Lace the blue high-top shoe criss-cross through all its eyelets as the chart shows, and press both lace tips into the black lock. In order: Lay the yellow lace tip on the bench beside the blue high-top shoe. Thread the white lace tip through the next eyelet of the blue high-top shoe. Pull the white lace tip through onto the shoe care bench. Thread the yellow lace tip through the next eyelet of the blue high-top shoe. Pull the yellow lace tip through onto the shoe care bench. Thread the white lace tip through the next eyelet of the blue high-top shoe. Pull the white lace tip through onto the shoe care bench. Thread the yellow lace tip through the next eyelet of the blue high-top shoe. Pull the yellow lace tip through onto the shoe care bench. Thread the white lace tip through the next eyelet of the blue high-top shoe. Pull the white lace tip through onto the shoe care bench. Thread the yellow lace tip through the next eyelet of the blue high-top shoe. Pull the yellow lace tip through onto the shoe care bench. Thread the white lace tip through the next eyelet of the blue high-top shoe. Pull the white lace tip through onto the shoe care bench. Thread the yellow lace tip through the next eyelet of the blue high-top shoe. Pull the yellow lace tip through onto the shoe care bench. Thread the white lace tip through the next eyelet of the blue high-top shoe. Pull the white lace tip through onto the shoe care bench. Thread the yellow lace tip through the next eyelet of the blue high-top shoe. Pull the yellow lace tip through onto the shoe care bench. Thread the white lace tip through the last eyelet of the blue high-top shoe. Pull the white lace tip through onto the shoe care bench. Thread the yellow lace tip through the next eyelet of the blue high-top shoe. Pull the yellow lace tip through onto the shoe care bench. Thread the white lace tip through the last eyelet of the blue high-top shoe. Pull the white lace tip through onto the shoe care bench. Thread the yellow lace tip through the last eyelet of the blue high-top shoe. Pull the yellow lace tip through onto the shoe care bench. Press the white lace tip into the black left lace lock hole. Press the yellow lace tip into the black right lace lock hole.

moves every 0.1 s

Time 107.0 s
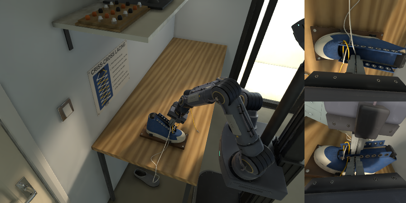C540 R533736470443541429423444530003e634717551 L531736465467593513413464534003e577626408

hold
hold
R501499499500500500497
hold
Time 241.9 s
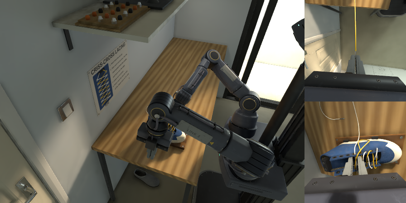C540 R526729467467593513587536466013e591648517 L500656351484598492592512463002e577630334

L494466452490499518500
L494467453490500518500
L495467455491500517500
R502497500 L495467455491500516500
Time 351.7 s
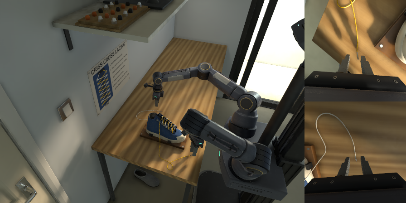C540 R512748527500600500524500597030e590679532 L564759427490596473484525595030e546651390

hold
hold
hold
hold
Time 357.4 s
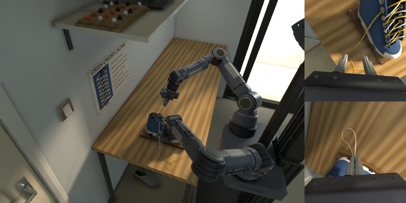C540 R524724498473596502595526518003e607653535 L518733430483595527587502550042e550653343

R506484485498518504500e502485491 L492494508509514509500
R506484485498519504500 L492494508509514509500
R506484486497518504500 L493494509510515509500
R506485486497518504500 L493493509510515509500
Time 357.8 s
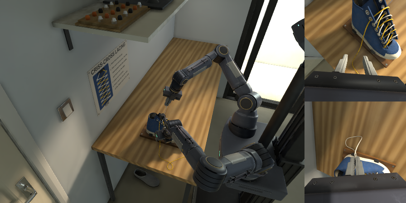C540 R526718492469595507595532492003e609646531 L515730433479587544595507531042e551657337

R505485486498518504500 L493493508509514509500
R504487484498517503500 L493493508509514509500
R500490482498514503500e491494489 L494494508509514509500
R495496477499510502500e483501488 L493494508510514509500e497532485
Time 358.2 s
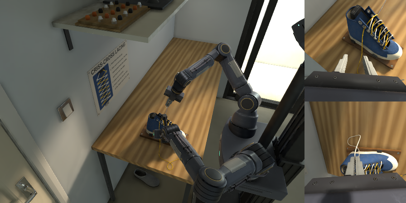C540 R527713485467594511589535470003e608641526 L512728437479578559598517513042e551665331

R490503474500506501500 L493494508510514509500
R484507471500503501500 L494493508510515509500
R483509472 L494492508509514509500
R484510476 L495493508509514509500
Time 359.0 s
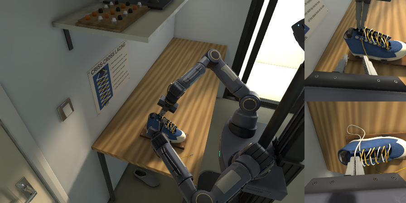C540 R516719469466593513587536467003e591647516 L506723443493555583589541481042e549695326

L496493508509514509500
L497495508509513508500
L499497511507512507500
R501500500500501500500 L500502513506509506500
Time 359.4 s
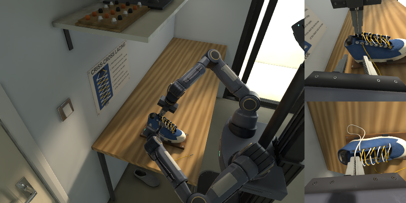C540 R516719469466593513587536467003e591647516 L505721447503544590580553471042e547708330

L502504513504506504500e496518514
L504505511e498513509
L504504507
L503503504
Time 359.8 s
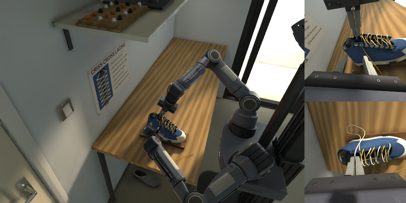C540 R516719469466593513587536466003e591647515 L506724451506542591577556470042e546713334

hold
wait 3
R502499501
hold
R502499501 L501499501
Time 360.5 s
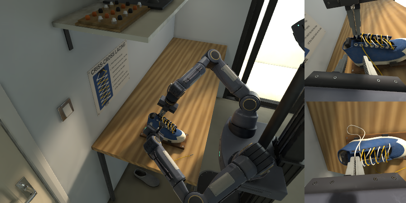C540 R517719469466593513587536466003e591647515 L506724451505542591577555470042e546713334

hold
R501500501
hold
L502499500500500501494
R500500500
R500501500 L501499500
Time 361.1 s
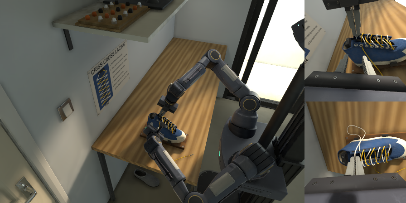C540 R516719470466593513587536466003e591647516 L506724451505542591577556470036e546713334

R498504501 L501499500500500500494
R497506502
R496508502 L501499500500500500494
R496507501
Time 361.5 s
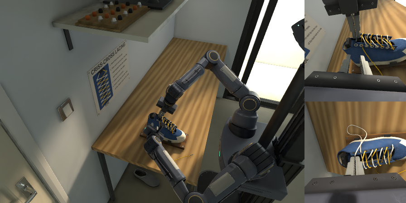C540 R515722470467593513587536466003e590648515 L506724451505542591577556470026e546713334

R497505501 L501499500500500500494
R498503501 L502499501
L503499504500500500494
R501500500 L505499508
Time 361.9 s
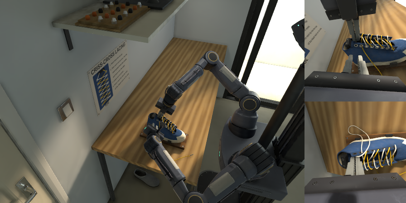C540 R514723470466593513587536466003e589649515 L506724452505542591577556470014e546713334

R501499499 L507499514
R500499497 L508499517
R499499495 L508499517
R499500494 L506499514
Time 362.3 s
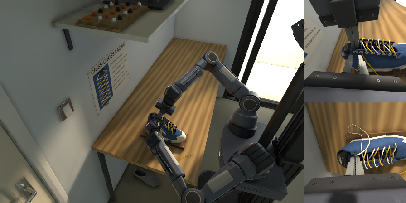C540 R513723469466593513587536466003e588649514 L509724458505542591577556470014e544711337

R499500493 L505499510
R499499493 L503499506
R499499494
R499499496
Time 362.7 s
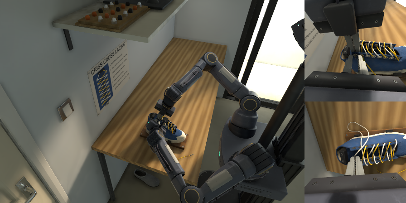C540 R512723466467593513587536466003e587650512 L510723461505542591577556470014e543711339

R500499498
R501499499
hold
L502499501500500500495
hold
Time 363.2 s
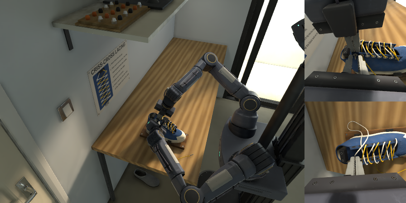C540 R512723466466593513587536466003e586650512 L510723461505542591577556470014e543711339

L501500500500500501495
hold
L501499500500500500497
hold
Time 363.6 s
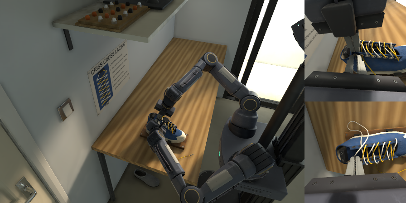C540 R512723466466593513587536466003e586650512 L510723461505542591577556470008e543711339

hold
hold
L501500500500500500497
hold
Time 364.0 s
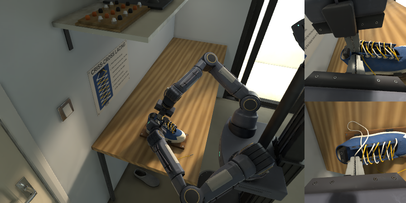C540 R512723466467593513587536466003e586650512 L510723461505542591577556470002e543711339

hold
L501499500500500500504
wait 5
R501499500500500500510
hold
hold
hold
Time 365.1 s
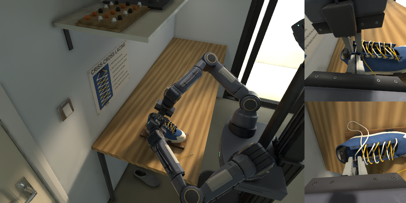C540 R512723466467593513587536466013e586650512 L510723461505542591577556470002e543711339

R502499502 L501499499
R504499504 L500499497
R506498507e504501508 L498499492
R508498509 L496498487
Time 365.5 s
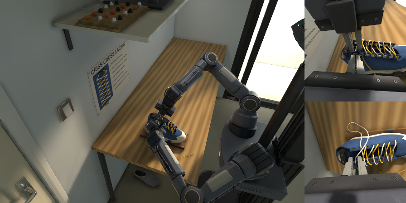C540 R513723467466593513587536466013e587650513 L509723459505542591577556470002e543711338

R509498509 L493494481498498501500e505497489
R508498508 L490489475494497501500e504485486
R506498505 L488482470490495502500e502468485
L486475466486494502500e502454485
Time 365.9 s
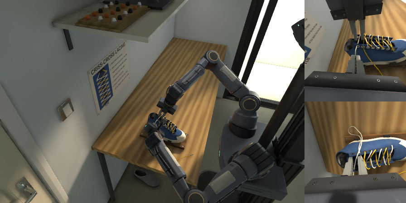C540 R516722471466593513587536466013e590649516 L505720450501548588578555469002e545705333

L485469463484492502500e503447487
L484467463483492502500
L484467462482492503500
L483466461482491503500
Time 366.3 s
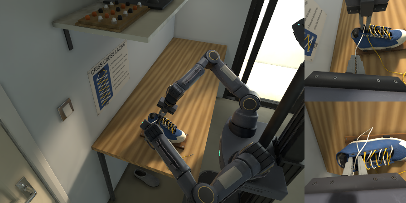C540 R516723471467593513587536466013e590648516 L498707434490567573579550465002e548683328

L484465461482491503500
L484465460482491503500e510456506
L484466461482491503500e509461510
L484467462483492502500e507465513
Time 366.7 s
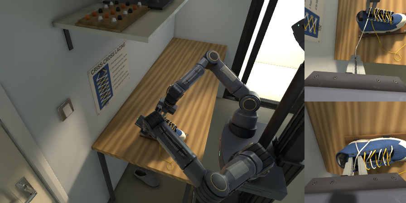C540 R516723471467593513587536466013e590649516 L491693418479582552582544464002e552664329

L484465462482492502500e508465515
L485465461482491503500e506468517
L485464460481491503500e506471519
L484465459482491503500e504475521
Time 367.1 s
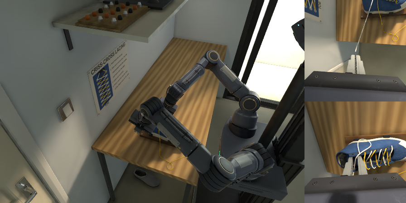C540 R516722471467593513587536466013e590648516 L484679402471592527585538464002e555650335

L484465459483492504500e503479521
L484465458485493506500e504483516
R501497500 L484465458488495507500e505486511
R503496499 L483467457490496509500e506489505
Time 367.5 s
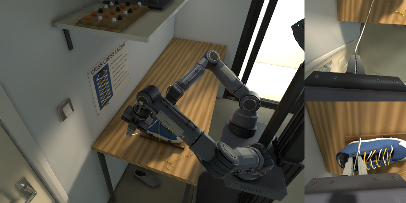C540 R516722471467593513587536466013e590649516 L477665384462593505586537464002e558642341

R505492498 L484469460493498509500e505492502
R509488498 L486474464496499507500e502496502
R510485497 L488477470498499505500
R511485497 L490482476
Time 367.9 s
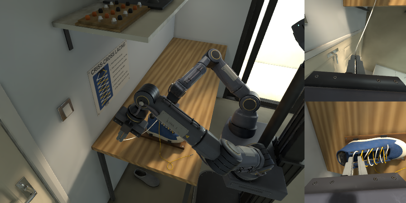C540 R518718470466593513587536466013e592646516 L470654369454589498583543464002e559640342

R509487497 L493486483499500501500
R507490499 L496491489
R504494499 L498495494
L500497497
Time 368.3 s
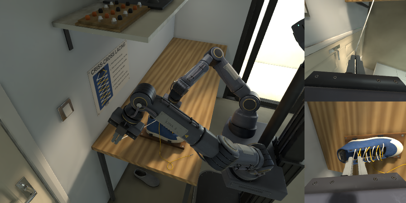C540 R521714469467593513587536466013e595643516 L467650364453588498583543463002e558640345

hold
hold
hold
hold
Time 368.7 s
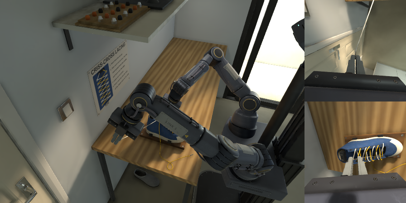C540 R521714469467593513587536466013e595643516 L467649364453588497583543463002e558640345

hold
hold
hold
hold
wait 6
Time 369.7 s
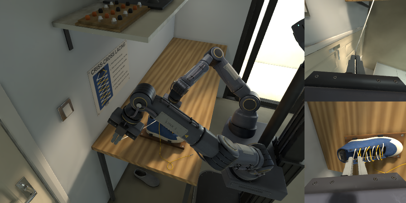C540 R521714469467593513587536466013e595643516 L467649364453588497583543463002e558640345

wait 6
R502499502500498500500 L503499505501499500500
R503498503500495499500 L505500510502497499500
R505498505501491498500 L508500519503494498500
R506497506501488498500 L511501527505492497500
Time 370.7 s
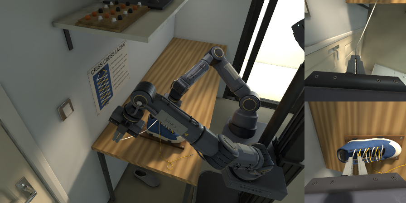C540 R522714470467594511590535472013e596643517 L468650367454589498585543468002e558639347

R507496508502484497500 L515502536507489496500
R508496509502482496500e508505513 L517503544508486495500e493500516
R509496509502481496500e507506513 L519503548509485495500e491501519
R509496509502481496500e508506513 L519503552510484494500e491501522
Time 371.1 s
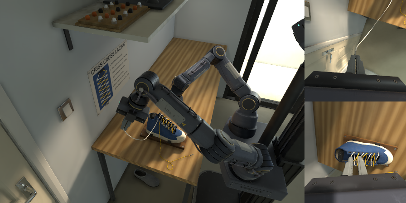C540 R524713473470595506595531495013e599644522 L475651384460592500591539489002e556639352

R509496509503481497500e508504511 L520503551510484494500e492500524
R509496509503481497500e507504510 L520503552510484494500e492500526
R509496510502481496500e507505510 L519503550509484494500e493501526
R509495510502481496500e506505509 L519503549509484494500e493502526
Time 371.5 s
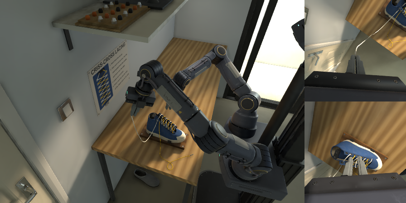C540 R528711477473596502594526523013e603646526 L482652405468595504594531515002e554638362

R509496509502481496500e505505508 L517505547510484495500e494503524
R509496509503481496500e505506507 L514509546510484495500e493506523
R509495509503481496500e504506507 L508516543509484496500
R509496510502481496500 L501523540509483497500
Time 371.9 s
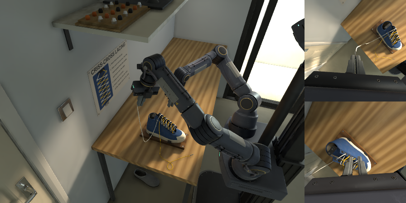C540 R531709481479598498586519548013e605647529 L488656424473596509589521540002e551640371

R509496509502481496500 L494532535509482498500
R508496509502482497500 L489538531509482498500
R508496509503481497500 L485542527508483499500
R509496509503481496500e501506505 L483543525508483499500
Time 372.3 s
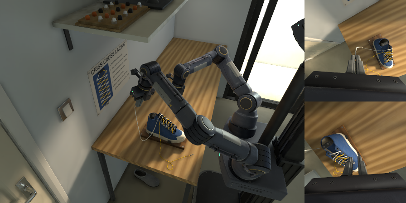C540 R534708485484599496570514570013e608649532 L483672438473595514577513563002e547646375

R510495509503481496500e500507505 L483543525508483499500
R509495510502481496500 L483543525508482499500
R509496510502481496500 L483544526507482500500e488526516
R509496510503481496500 L482545525507482500500
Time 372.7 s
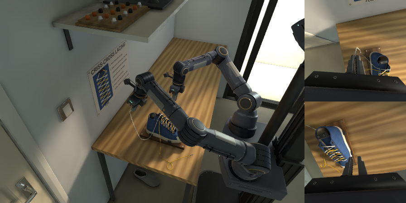C540 R538706489491600496550508586013e609651534 L476690448471594516558504581002e542655380

R509496509503481496500 L482547522507484499500
R509495509502481496500 L483545514506486500500
R509496509502481497500e501505504 L484547505504489500500
R507497509503482499529e501506504 L486547497502492499500
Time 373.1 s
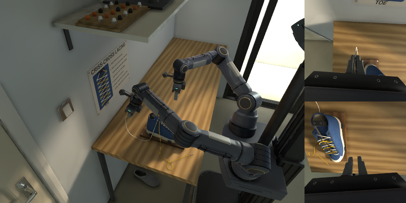C540 R541705493497600497524503597013e610652535 L469709455468593517541497591002e538665386

R503499507502483502500 L487547488500495498500
R500501504501483505500 L488547483499498498500
R497503502501484508500 L489548478498499499500e492526492
R494505500500485511500 L491548477497500498500e494528492
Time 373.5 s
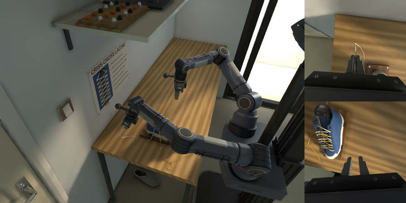C540 R541705495491600498500502600026e612653538 L463729450470594515536497593002e535675384

R492506499499485513500 L496548475497500497500e495525490
R491506499499485513500 L501544474497500497500e496522486
R492505498499486513500 L508539474498500497500
R492505498499486513500 L513531476498500497500
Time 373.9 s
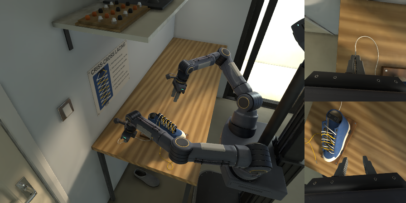C540 R537708495474596494479501598042e617657542 L463748439474596511536499593002e533684377

R493505498499486513500e510519512 L520524478498500497500
R492505498499486513500 L524519480
R492505498499485513500 L528513481499500499500
R492505498499485513500 L530509483
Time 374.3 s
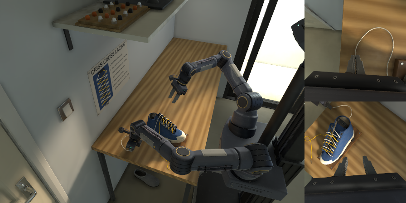C540 R534710494459590486460496591042e622665547 L472757431476597509536500593002e534684366

R493505498499485513500 L529505486500500499500e504497475
R493505498499485513500 L524504490
R493504498499486513500 L516503493
R493505498499486513500e507531508 L510501496
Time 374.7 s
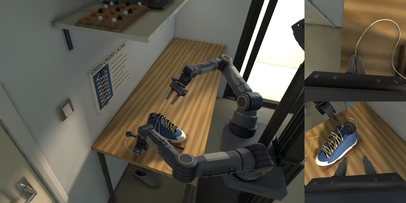C540 R530713494448581475443488581042e626675551 L481759426477597509536500593002e535682357

R494505498499486513500e506535507 L505500498
R494505498499485513500e507534506
R494504498499485513500e506532504
R494504497499486513500e505534502 Le500500501
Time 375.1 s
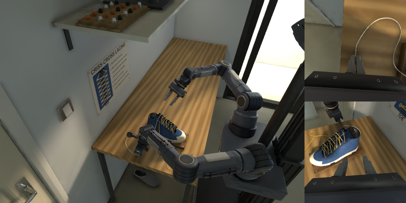C540 R527715493440571462430477568042e629688553 L482759426477597509536500593002e536682356

R494504497499486513500
R494504497499485513500
R494504497499485514500
R495504497499485514500
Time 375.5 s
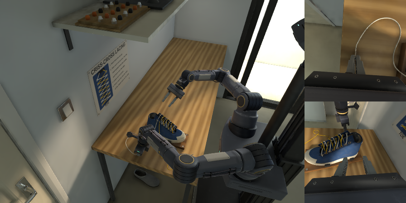C540 R525717492438559448423464553042e631702553 L482759426477597509536500593002e536682356

R496504497499485513500
R496505497499486512500
R495506495499487512500
R495507493499488511500e490532488
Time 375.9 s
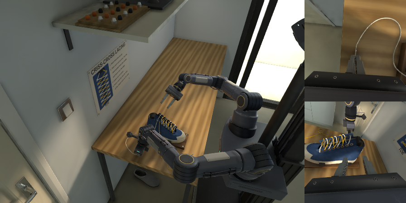C540 R522719491440547435421451538042e629716550 L482759426477597509536500593002e536682356

R495508491500490509500
R495509489500493506500
R496507489
R498505491 L501499499
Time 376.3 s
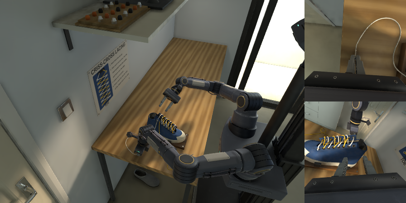C540 R520723487443541429423444530042e626723547 L482759426477597509536500593002e536682356

R500502495
hold
hold
L501499500500500500528
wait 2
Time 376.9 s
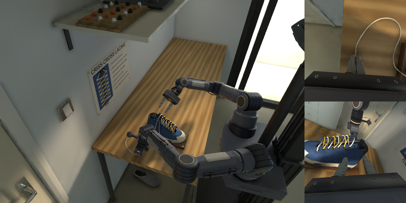C540 R520724486443541429423444530042e626724546 L482759426477597509536500593002e536682356

hold
hold
hold
hold
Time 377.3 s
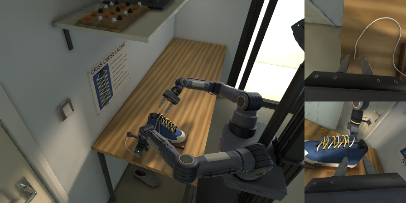C540 R520724486443541429423444530042e626724546 L482759426477597509536500593030e536682356

L501495499
L502490499
L504481498
L507475498500499500500
